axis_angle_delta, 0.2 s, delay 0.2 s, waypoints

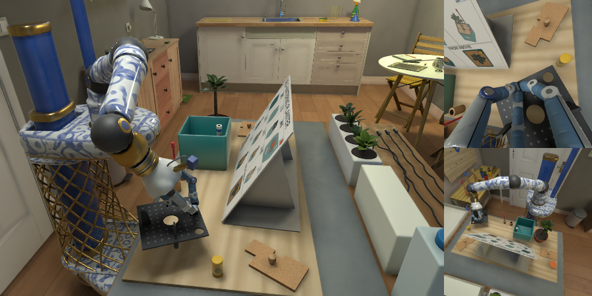R 479 -472 122, 51 25 -82, -42 -76 -49, 0, tips 0 -6 145, 9 6 146, -5 3 146. Base. Camera 627 -1029 583, -12 87 -48, 99 13 -2

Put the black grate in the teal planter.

position: -0.8 7.6 10.1; rotation: 0.21 0.00 -0.98 7.3; gripper: 2.9; thumb: 0.0 2.3 -1.6; index: -3.0 -1.8 -2.5; middle: 2.7 -1.6 -2.5
base: 0.0 -0.1 0.0
